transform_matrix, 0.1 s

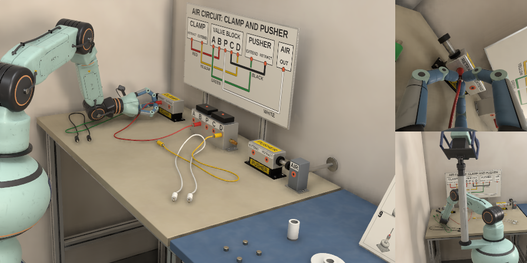R 634 364 52, 100 -5 -4, -2 -87 50, 9, tips 0 -14 132, 10 5 132, -11 6 132. Base. Camera -370 -1398 671, 53 78 -34, 83 -55 4
matrix: 0.057 -0.025 0.998 0.634 0.494 -0.868 -0.050 0.364 0.868 0.496 -0.037 0.052; gripper: 0.009; thumb: 0.000 -0.014 0.132; index: 0.010 0.005 0.132; middle: -0.011 0.006 0.132
base: 0.000 0.000 0.000

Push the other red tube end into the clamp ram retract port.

matrix: 0.057 -0.025 0.998 0.632 0.494 -0.868 -0.050 0.364 0.868 0.496 -0.037 0.054; gripper: 0.022; thumb: 0.000 -0.020 0.132; index: 0.017 0.009 0.132; middle: -0.017 0.010 0.132
